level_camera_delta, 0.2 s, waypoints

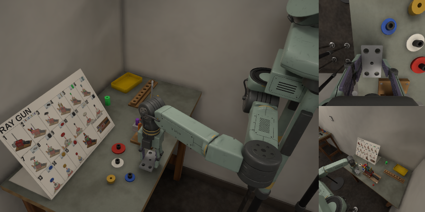R 8 762 659, 1 100 0, -92 1 38, 51. Base. Camera 1571, 4 61 79, 100 -6 0

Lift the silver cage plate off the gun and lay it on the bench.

R500514500500500500494 B500500500
